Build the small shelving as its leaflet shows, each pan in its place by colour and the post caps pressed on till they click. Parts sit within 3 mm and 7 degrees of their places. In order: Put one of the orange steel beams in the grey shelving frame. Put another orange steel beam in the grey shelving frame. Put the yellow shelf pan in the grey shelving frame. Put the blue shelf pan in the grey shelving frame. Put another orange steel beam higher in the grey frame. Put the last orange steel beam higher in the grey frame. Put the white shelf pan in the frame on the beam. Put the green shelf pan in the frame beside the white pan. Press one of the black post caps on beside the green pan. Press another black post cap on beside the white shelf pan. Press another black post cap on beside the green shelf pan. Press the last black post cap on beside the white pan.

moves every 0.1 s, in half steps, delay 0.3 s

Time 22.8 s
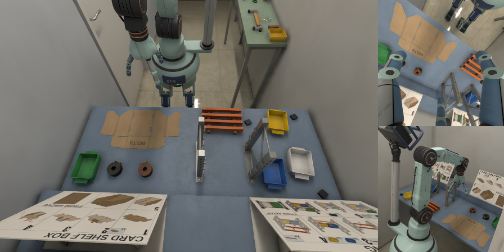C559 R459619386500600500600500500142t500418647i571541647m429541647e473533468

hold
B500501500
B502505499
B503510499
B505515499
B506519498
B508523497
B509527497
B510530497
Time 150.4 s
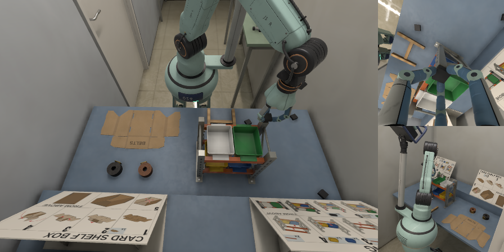C559 R570635343500600498497498400027t500481645i519511646m479512646e518542405

R500512500
R500510500
R500510500
R500510500m525491488
R500508500
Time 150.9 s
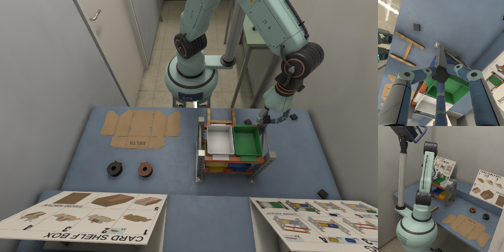C559 R570638343500600498497498400027t500481645i519511646m479512646e518542404

R500506500
hold
hold
hold
R500506500
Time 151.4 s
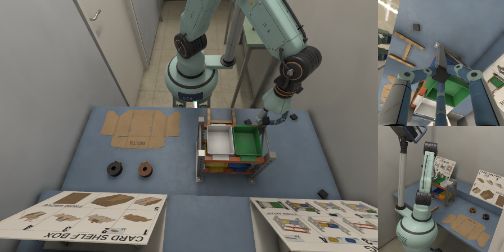C559 R570640343500600498497498400027t500481645i519511646m479512646e519543404

R500510500
R500512500
R500516500
R499516498
R499516498
hold
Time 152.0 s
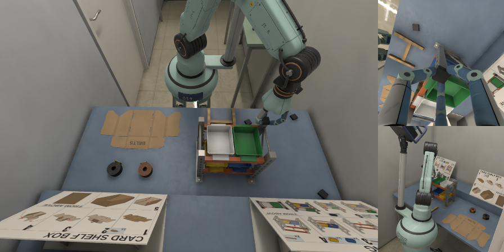C559 R570640343500600498497498400027t500482645i519511646m479512646e519543404

Rt500514494i478487488m522487489
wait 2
R499508498
R500500500
R500498500
R498496501
R498496501
R500496500
hold
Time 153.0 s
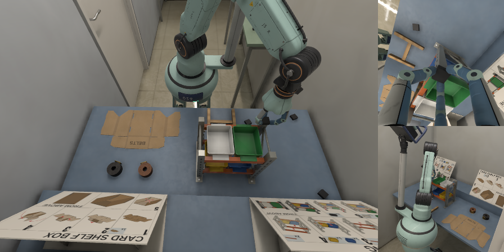C559 R570640343500600498497498400027t500481646i519510646m479511646e519543404

hold
Rt500508497i488494495m512494495
R498494501t500501500i499500500m501500500
Rt500498500i502501500m498501500
Rt500496499i503502499m497502499
Rt500488499i508505499m492505499
Rt500485500i512508499m489507500
Rt500489501i509506500m493505500
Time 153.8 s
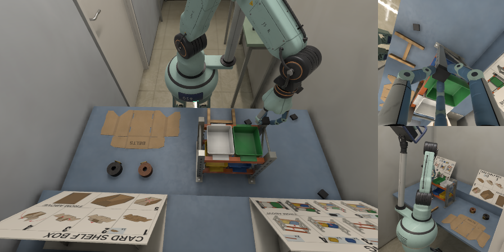C559 R570639343500600498497498400032t500478646i522511647m477512647e519543404

Ri504503500
hold
hold
R500492500t500497500i502501500m499501500
R500482500
R502468499t500498500
